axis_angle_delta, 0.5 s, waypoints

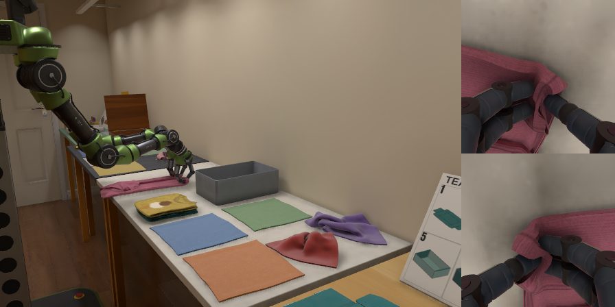R 668 -59 17, 0 7 -100, -100 8 0, 0, tips 0 -6 140, 12 8 143, -12 8 143. L 680 49 19, 0 -7 -100, 100 5 -1, 9, tips 0 14 146, 12 -12 145, -12 -11 146. Base. Camera -57 -1751 538, 50 84 -21, 86 -51 -3

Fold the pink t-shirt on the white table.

right position: -0.3 0.0 -0.2; rotation: 0.03 0.97 -0.24 0.1; thumb: 0.0 2.0 -1.2; index: 0.0 -1.7 -0.7; middle: 0.0 -1.8 -0.8
left position: -0.3 0.1 -0.4; rotation: -0.09 1.00 0.01 0.1; gripper: 0.0; thumb: 0.0 -2.8 -1.5; index: 0.0 1.9 -0.8; middle: 0.0 2.1 -0.9
base: 0.0 0.0 0.0
